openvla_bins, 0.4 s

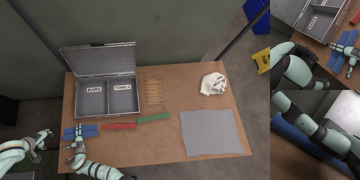R -364 301 1014, -26 -10 96, 0 -99 -10, 81, tips 103 3 28, 23 121 81, 4 129 86. L -424 253 755, -6 58 81, -18 79 -58, 45, tips 13 -11 105, 18 -68 106, 3 -68 105. Base. Camera 1891, 0 -35 -94

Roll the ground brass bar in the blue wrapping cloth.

132 165 113 128 128 128 255 128 128 128 128 128 128 128 128 128 128 128 128 128 128 128 143 128 128 128 128 128 128 128 128 128 128 128 128
